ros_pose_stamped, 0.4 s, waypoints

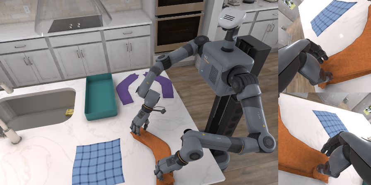R 612 185 47, 1 -1 -100, 88 48 1, 34, tips 17 21 123, 26 71 125, 6 72 124, -15 72 121. L 549 443 39, -1 1 -100, -100 6 1, 36, tips 17 -20 123, 26 -73 125, 6 -73 124, -15 -71 121. Base. Camera 714 810 899, -12 -74 -66, -98 20 -5
right_pose: {position: {x: 0.6120, y: 0.1850, z: 0.0470}, orientation: {x: 0.508, y: 0.861, z: 0.000, w: 0.006}}
right_gripper: {position: 0.0341}
right_thumb: {thumb_x: 0.0169, thumb_y: 0.0211, thumb_z: 0.1232}
right_index: {index_x: 0.0257, index_y: 0.0713, index_z: 0.1250}
right_middle: {middle_x: 0.0056, middle_y: 0.0721, middle_z: 0.1242}
right_ring: {ring_x: -0.0148, ring_y: 0.0718, ring_z: 0.1211}
left_pose: {position: {x: 0.5487, y: 0.4431, z: 0.0394}, orientation: {x: 0.687, y: -0.727, z: -0.005, w: 0.001}}
left_gripper: {position: 0.0360}
left_thumb: {thumb_x: 0.0170, thumb_y: -0.0202, thumb_z: 0.1234}
left_index: {index_x: 0.0259, index_y: -0.0726, index_z: 0.1245}
left_middle: {middle_x: 0.0056, middle_y: -0.0726, middle_z: 0.1242}
left_ring: {ring_x: -0.0147, ring_y: -0.0706, ring_z: 0.1212}
base: {forward: 0.0000, left: 0.0000, turn_left: 0.000}

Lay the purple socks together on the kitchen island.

right_pose: {position: {x: 0.6110, y: 0.1844, z: 0.1209}, orientation: {x: 0.508, y: 0.861, z: 0.000, w: 0.006}}
right_gripper: {position: 0.0351}
right_thumb: {thumb_x: 0.0169, thumb_y: 0.0210, thumb_z: 0.1232}
right_index: {index_x: 0.0257, index_y: 0.0718, index_z: 0.1249}
right_middle: {middle_x: 0.0056, middle_y: 0.0724, middle_z: 0.1242}
right_ring: {ring_x: -0.0150, ring_y: 0.0717, ring_z: 0.1212}
left_pose: {position: {x: 0.5493, y: 0.4431, z: 0.1151}, orientation: {x: 0.687, y: -0.727, z: -0.005, w: 0.001}}
left_gripper: {position: 0.0345}
left_thumb: {thumb_x: 0.0169, thumb_y: -0.0205, thumb_z: 0.1236}
left_index: {index_x: 0.0259, index_y: -0.0717, index_z: 0.1245}
left_middle: {middle_x: 0.0056, middle_y: -0.0725, middle_z: 0.1242}
left_ring: {ring_x: -0.0153, ring_y: -0.0726, ring_z: 0.1214}
